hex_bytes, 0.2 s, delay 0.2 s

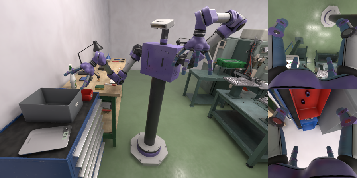R -452 450 992, -67 69 -28, -44 -67 -60, 195, tips 0 -110 179, 110 0 179, 0 110 179, -110 0 179. L 357 224 754, 0 100 0, -77 0 64, 195, tips 0 110 179, 110 0 179, 0 -110 179, -110 0 179. Camera 610, 2 46 89, 100 -5 0

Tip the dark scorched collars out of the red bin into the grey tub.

94A73E7F495C7E87A1000800800800800800800800800800800800800800800800800800800000800800800800800800800800800800800800
